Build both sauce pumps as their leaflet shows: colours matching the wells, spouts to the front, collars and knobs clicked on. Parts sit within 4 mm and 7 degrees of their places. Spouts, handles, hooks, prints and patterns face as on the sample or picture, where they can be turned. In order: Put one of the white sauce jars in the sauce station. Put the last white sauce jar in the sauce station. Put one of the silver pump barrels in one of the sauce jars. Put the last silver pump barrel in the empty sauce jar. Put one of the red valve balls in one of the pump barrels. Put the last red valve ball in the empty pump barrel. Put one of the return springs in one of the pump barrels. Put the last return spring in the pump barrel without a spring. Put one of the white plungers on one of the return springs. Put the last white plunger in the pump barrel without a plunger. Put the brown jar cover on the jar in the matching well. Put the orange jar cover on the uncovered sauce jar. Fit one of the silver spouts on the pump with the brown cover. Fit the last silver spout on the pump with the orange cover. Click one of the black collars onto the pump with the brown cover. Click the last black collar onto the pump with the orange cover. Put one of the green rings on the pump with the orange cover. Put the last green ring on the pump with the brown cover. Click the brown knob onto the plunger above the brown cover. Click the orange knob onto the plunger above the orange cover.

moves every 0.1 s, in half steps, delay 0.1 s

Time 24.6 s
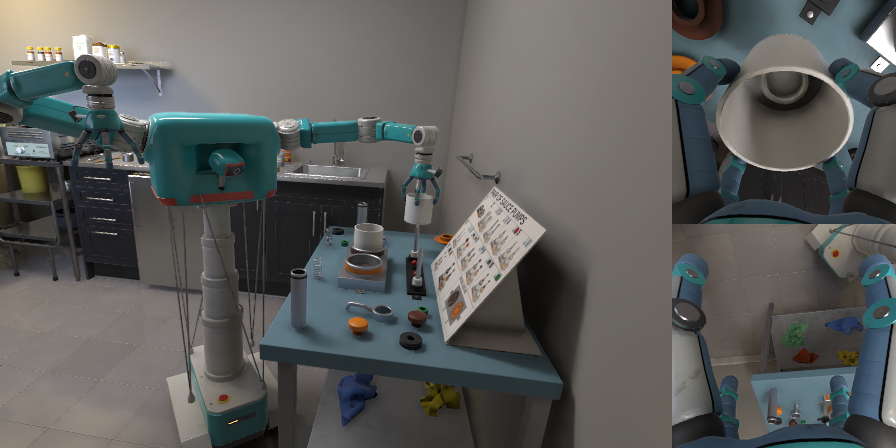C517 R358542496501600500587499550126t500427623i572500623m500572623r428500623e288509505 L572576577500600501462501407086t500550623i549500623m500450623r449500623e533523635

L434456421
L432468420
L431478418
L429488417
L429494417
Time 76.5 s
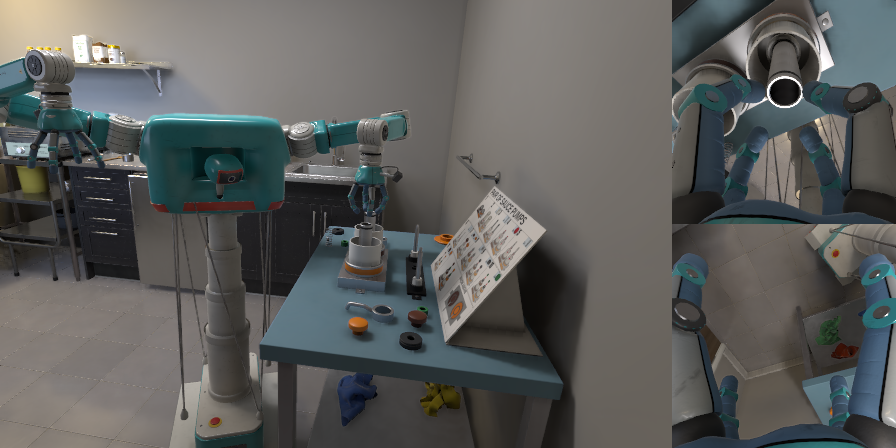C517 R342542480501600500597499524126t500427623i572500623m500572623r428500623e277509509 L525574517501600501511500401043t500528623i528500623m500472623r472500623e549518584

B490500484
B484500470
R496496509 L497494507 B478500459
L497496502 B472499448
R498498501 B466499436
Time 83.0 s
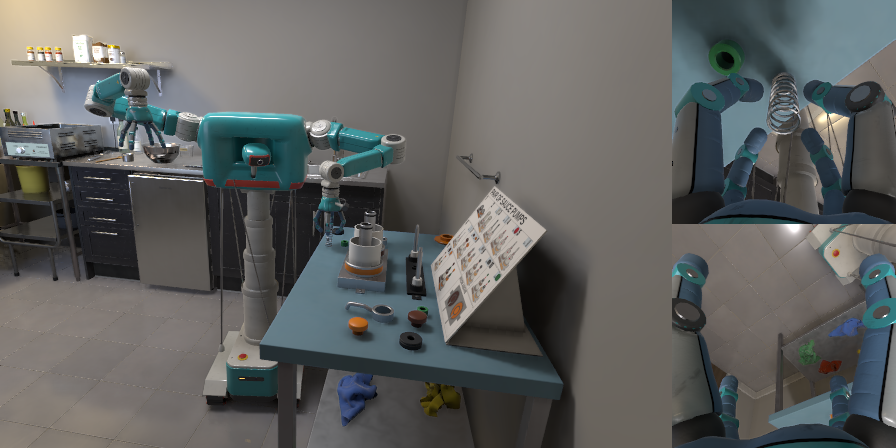C517 R334542592501600499600499500126t500427623i572500623m500572623r428500623e278509635 L499613587501600501487501401043t500528623i528500622m500472622r471500622e555542627

Lt500498501i499500501m500502501r501500501
Lt500495500i496500500m500504500r504500500
Lm500504501r503500501
Lt500495500i495500500m500505500r504500500
Lt500495500i496500500m500505500r504500500
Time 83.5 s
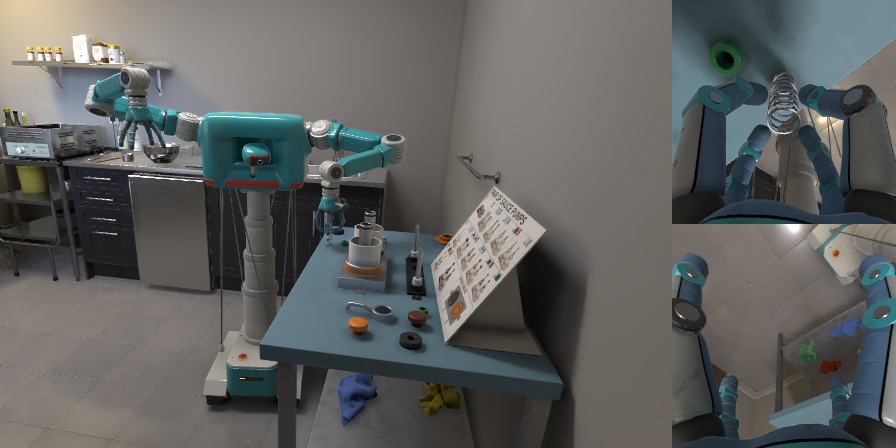C517 R334542592501600499600499500126t500427623i572500623m500572623r428500623e278509635 L499613587501600501487501401033t500523623i524500623m500476623r475500623e555542627

Lt500495500i496500500m500505500r505500500
Lt500495500i495500500m500505500
Lt500495500m500505500r504500500
L499498503t500499500i495500500m500503500r505500500
Lt500501499i495500500m500501499r505500500
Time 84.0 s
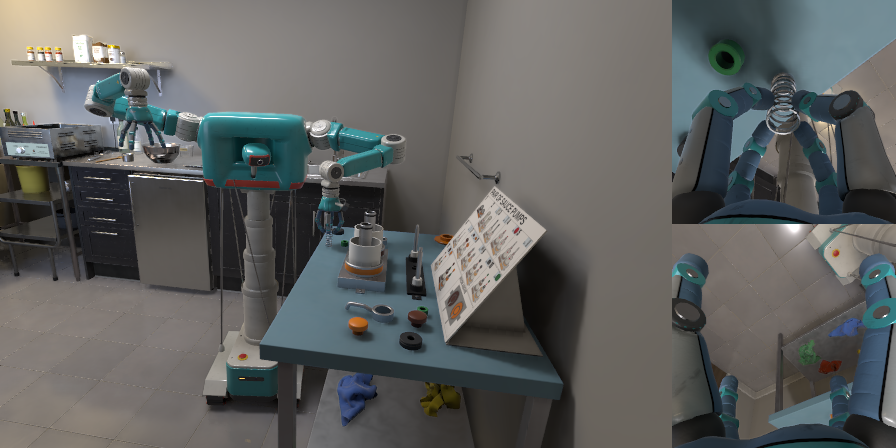C517 R334542592501600499600499500126t500427623i572500623m500572623r428500623e278509635 L499613587501600501487501401023t500517624i518500623m500481624r481500623e555542627

Lt500501499i500500499r505500500
Lt500495498i496500498m500506497r503500498
Lt500491497i491500495m500512495r509500495
Lt500490496i487500494m500514494r511500494
Lt500493498i490500496m500512496r509500496
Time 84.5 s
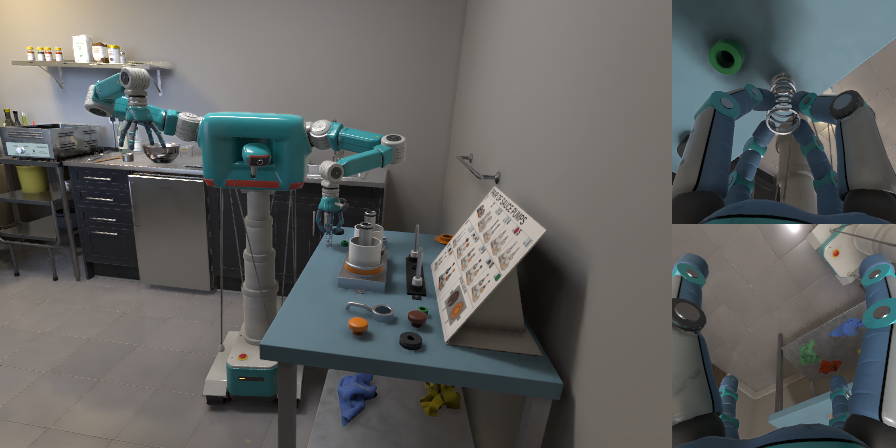C517 R334542592501600499600499500126t500427623i572500623m500572623r428500623e278509635 L499613588501600501487501401021t500516623i517500623m500482623r483500623e555542627

L500494500t500493497m500511496
L502474499
L506450494m500512495
L517430482
L527416468t500492496i489500495e506450506
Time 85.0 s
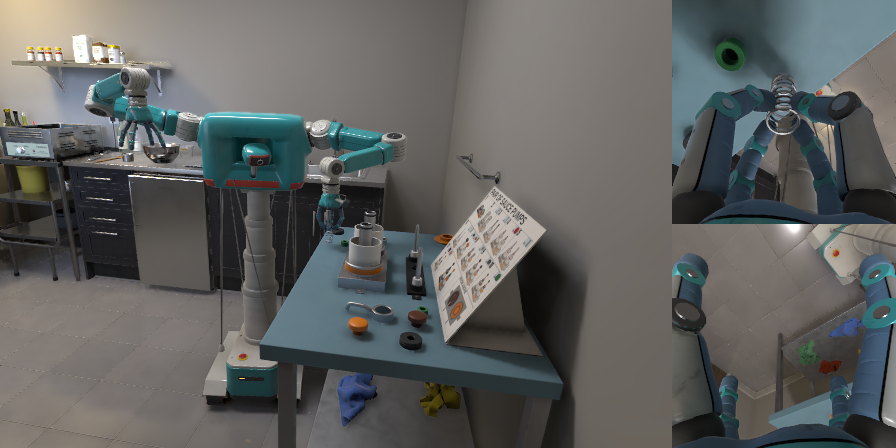C517 R334542592501600499600499500126t500427623i572500623m500572623r428500623e278509635 L500606586501600501487501401020t500516623i517500623m500482623r483500623e556537628

L537414458m500513494r509500496
L541416453
L542420450r510500496
L545424448t500491496
L546426445i488500495m500514494
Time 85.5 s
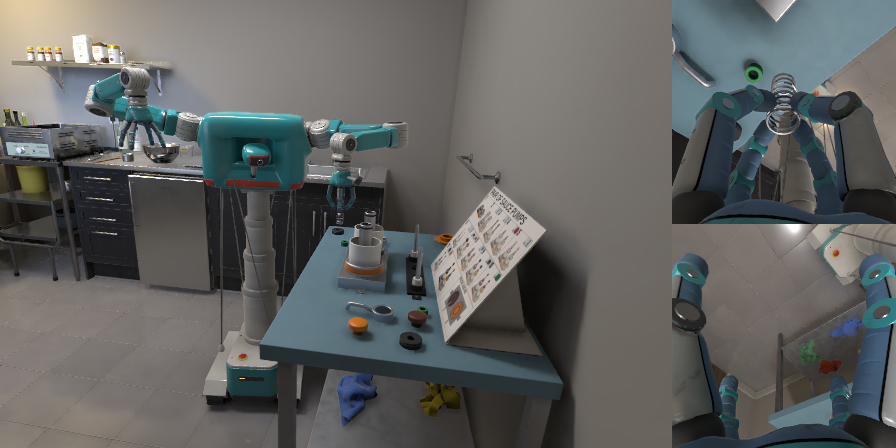C517 R334542592501600499600499500126t500427623i572500623m500572623r428500623e278509635 L510584574501600501487501401020t500516623i517500623m500482623r483500623e556526628

L547428444m500514493r510500495
L549430443
L551434439
L550442440t500490495i488499494m500515493r511499495
L547454447i487499494r511499495
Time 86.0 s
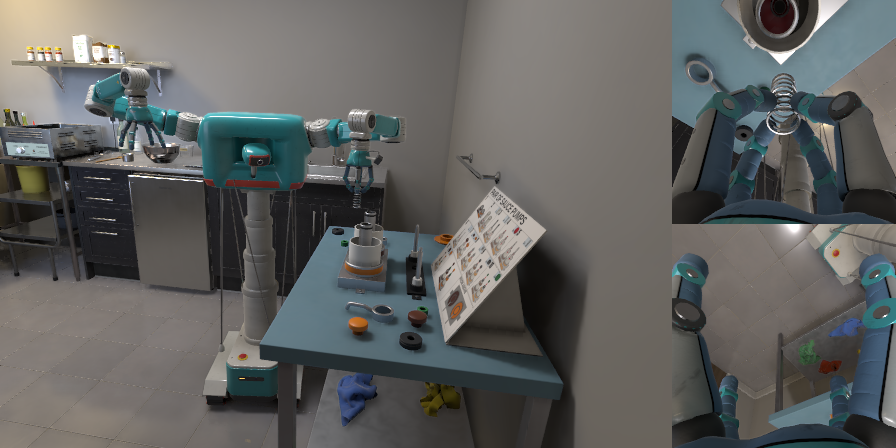C517 R334542592501600499600499500126t500427623i572500623m500572623r428500623e278509635 L524566557500600501487501401020t500516623i517500623m500483623r483500623e551523621

L536478460499500498500i487499494r511499495
L521500477i487499494r511499495
L511504491
L503500498
hold
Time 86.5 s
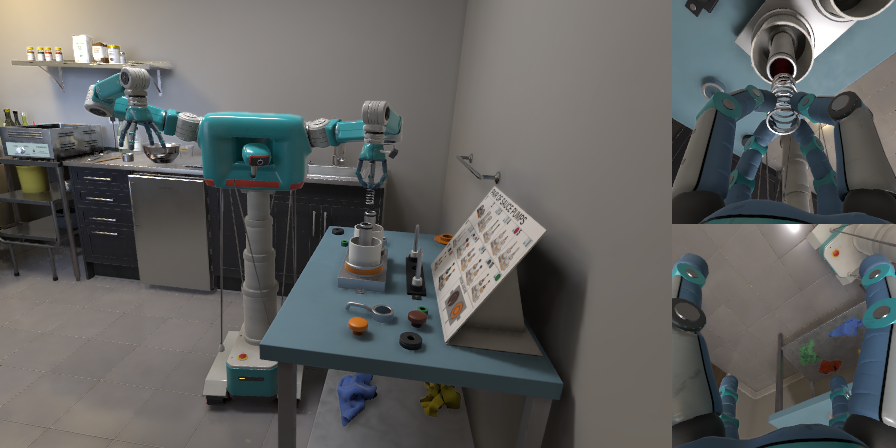C517 R334542592501600499600499500126t500427623i572500623m500572623r428500623e278509635 L531563550501600501487501401020t500516623i517500623m500483623r483500623e549523617

hold
L502516503
L504532502
L504532502
L501526502
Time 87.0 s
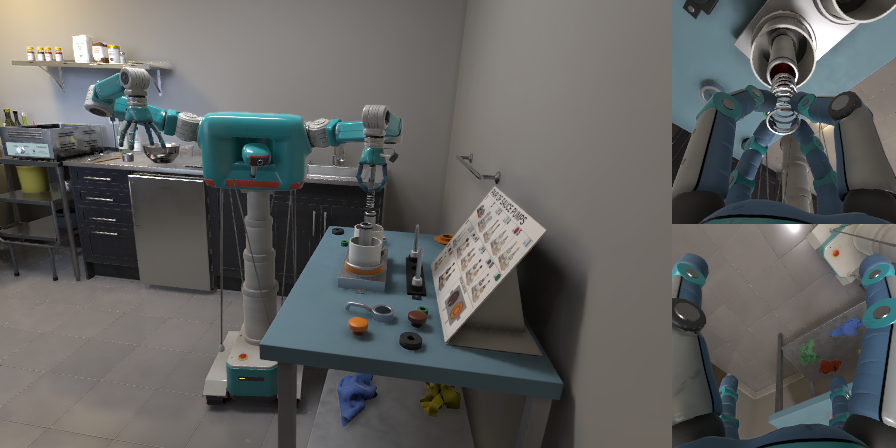C517 R334542592501600499600499500126t500427623i572500623m500572623r428500623e278509635 L531568550501600501487501401020t500516623i517500623m500483623r483500623e549525618

L501524502
L501526502t500489495i487499494m499516493r510499496
L501534502
L499542503i487499494m499516492r511499495
L498538501
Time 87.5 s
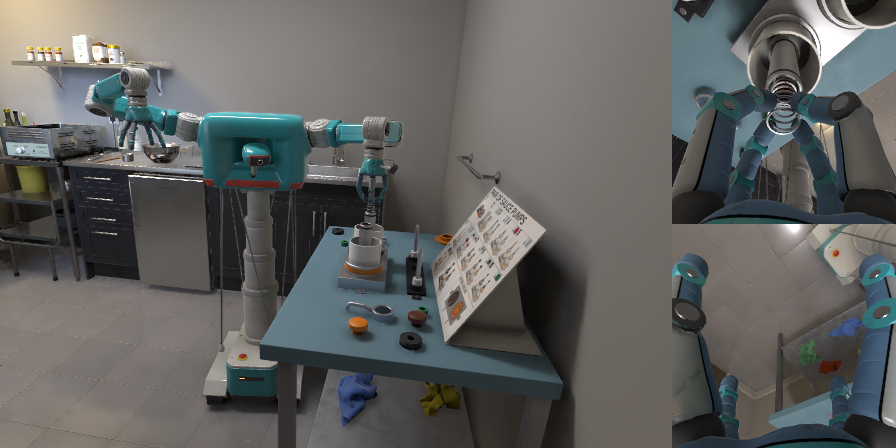C517 R334542592501600499600499500126t500427623i572500623m500572623r428500623e278509635 L531576550501600501487501401020t500516623i517500623m500483624r483500623e550528618

L500524500
L501510502i487499494m499516492r511499495
Li487499494m499516492r511499495
L499498503i487499494m499516492r511499495
Li487499494m499516492r510499495
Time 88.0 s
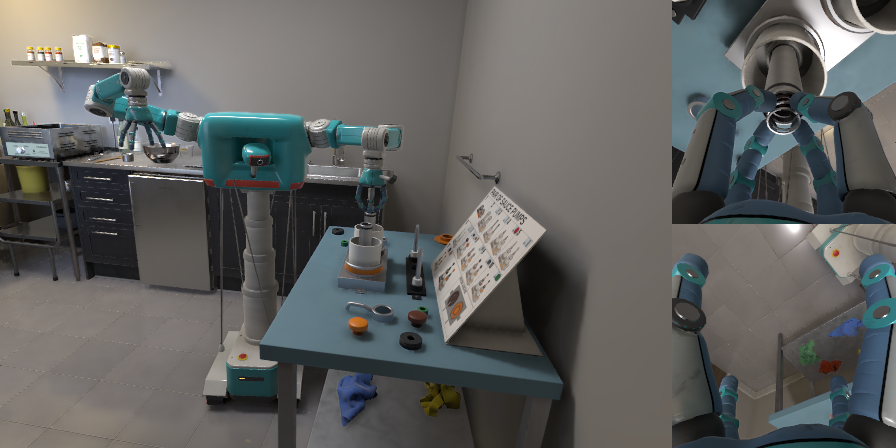C517 R334542592501600499600499500126t500427623i572500623m500572623r428500623e278509635 L531581550501600501487501401020t500516623i517500623m500483623r483500623e550530618

Lt500492496i490499495m499512494r508499496
L501496502t500497499i497500499m500504498r503500499
L501494502t500501500i501500500m500499500r499500500
Lt500502500i502500500m500498500r498500500
Lt500503500i503500500m500497500r497500500
Lt500504500i504500500m500496500r496500500
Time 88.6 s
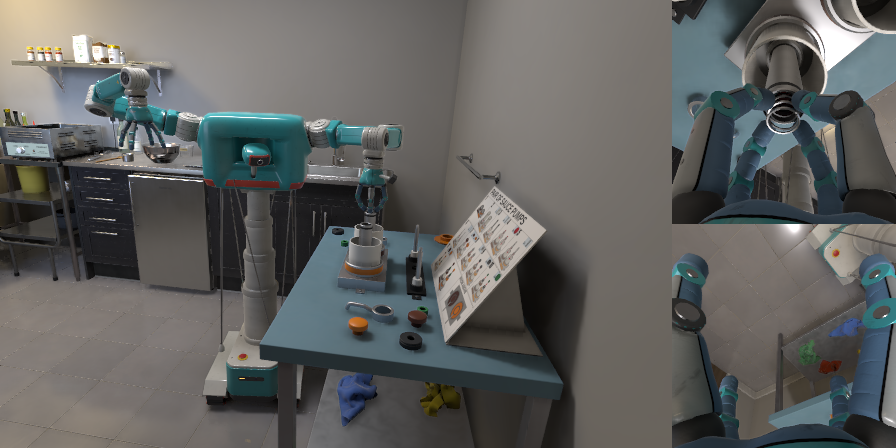C517 R334542592501600499600499500126t500427623i572500623m500572623r428500623e278509635 L531581550501600501487501401025t500518623i519500623m500480624r481500623e550530618

Lt500510500i509500500m500491500r491500500
hold
Lm500495500
hold
hold
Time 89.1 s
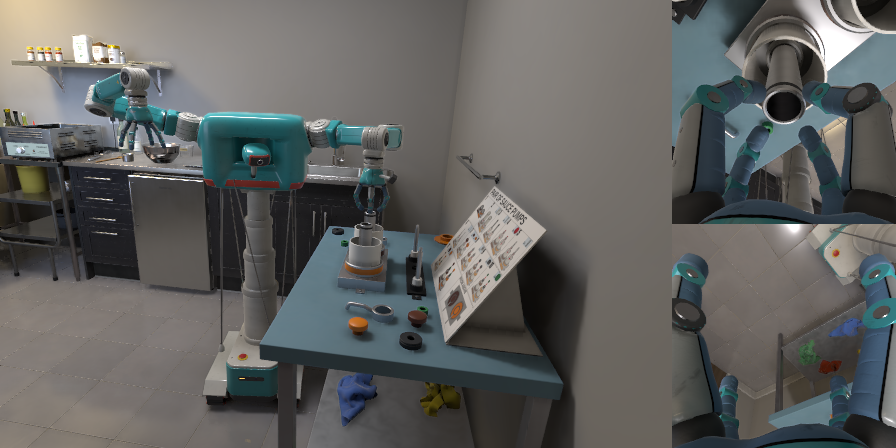C517 R334542592501600499600499500126t500427623i572500623m500572623r428500623e278509635 L531581550501600501487501401043t500528623i528500623m500472624r472500623e550530618

hold
L508482502t500495500i495500500m500506500r504500500
L524470504t500494500r505500500
L556474507t500494500i494500500r505500500
L587486511t500498499i497500499m500504499r502500499
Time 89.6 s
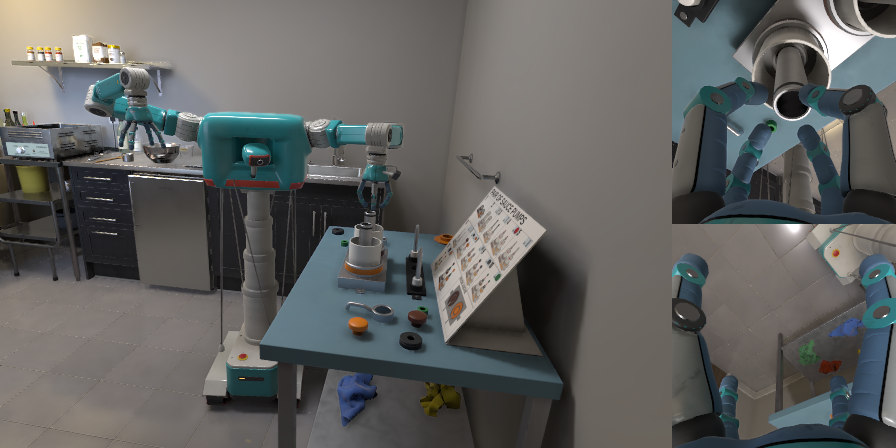C517 R333542592501600499600499500126t500427623i572500623m500572623r428500623e278509635 L537577550501600501487501401032t500523623i524500623m500477624r476500623e551528620

L605502512498500501500t500496498i494500498m500507497r506500498
L607514512t500499500i499500500m500501500r502500500
L605526512
L596536510i501500501
L569542508m500499500
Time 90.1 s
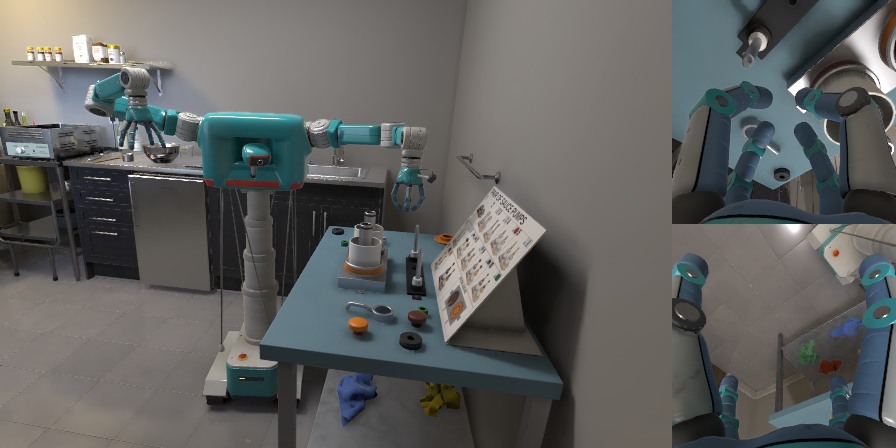C517 R334542592501600499600499500126t500427623i572500623m500572623r428500623e278509635 L565582554500600501487501401028t500521623i521500623m500479623r479500623e554529624

L539538506
L517520504
hold
hold
L498498501
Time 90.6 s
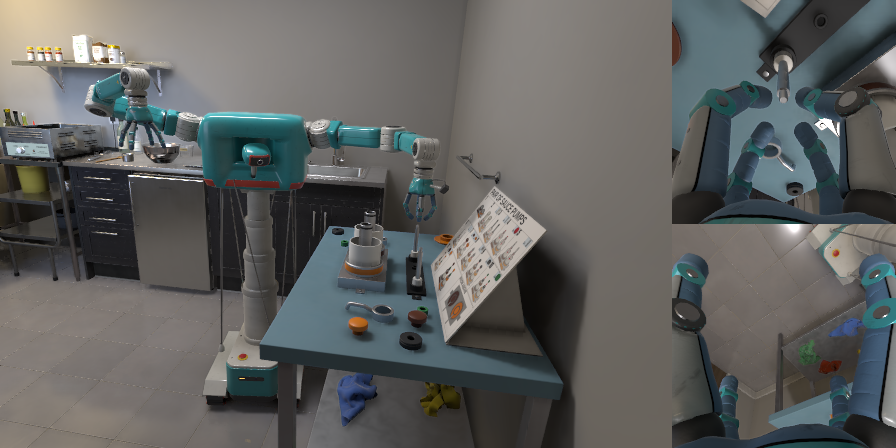C517 R334542592501600499600499500126t500427623i572500623m500572623r428500623e278509635 L571588554500600501487501401029t500521623i521500623m500479623r479500623e554532624

hold
hold
L498498501
hold
hold
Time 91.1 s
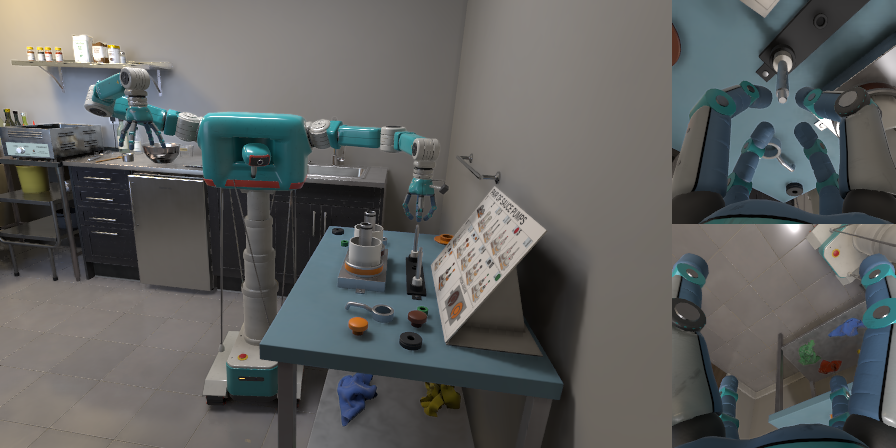C517 R334542592501600499600499500126t500427623i572500623m500572623r428500623e278509635 L571588554500600501487501401029t500521623i521500623m500479623r479500623e554532624

L501514502
L500532504
L500544504
L501546502
L501538502
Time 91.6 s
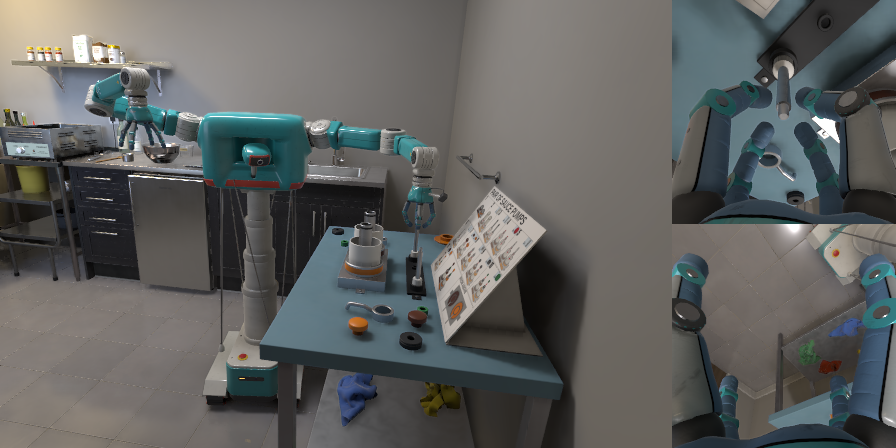C517 R334542592501600499600499500126t500427623i572500623m500572623r428500623e278509635 L571598555500600501487501401029t500521623i521500623m500479623r479500623e554536624

L501526502
L500512500
hold
hold
hold
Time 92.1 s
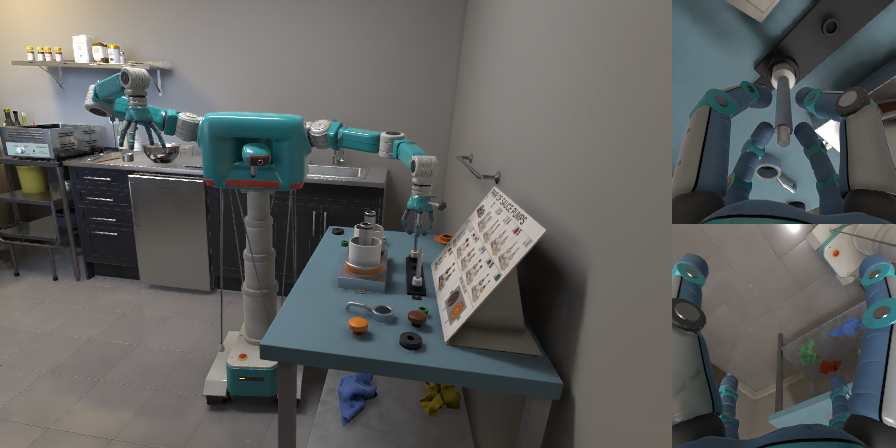C517 R334542592501600499600499500126t500427623i572500623m500572623r428500623e278509635 L571601555500600501487501401029t500521623i521500623m500479623r479500623e553538623

hold
hold
L501496502
hold
hold
